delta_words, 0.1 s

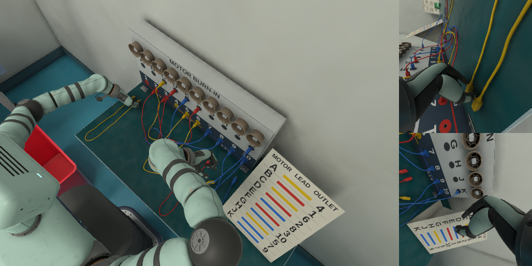R 64 772 257, 42 82 -39, 68 0 73, 12, tips 13 22 104, 13 57 105, 6 36 62. L -272 1063 703, 38 82 43, -75 0 67, 12, tips 12 -22 104, 13 -57 105, 6 -36 62. Base. Camera 1075, 3 89 45, 100 -4 0

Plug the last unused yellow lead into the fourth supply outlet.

R right 0 open 1t500500500i500501500m500500500 L right 0 tipaway 0 close 3t501497500i500502500m500500499 B500500500
